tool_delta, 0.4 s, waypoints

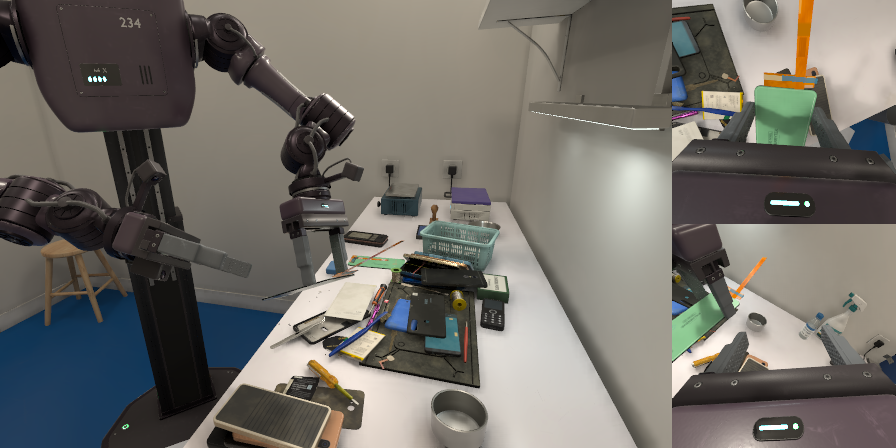R -141 191 419, 95 25 -20, -4 -53 -85, 92. L -24 261 522, 16 88 -45, -62 -26 -74, 72. Camera 1214, -1 32 95, 100 3 0

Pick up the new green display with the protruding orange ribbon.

R500500500 L539564490500521453483
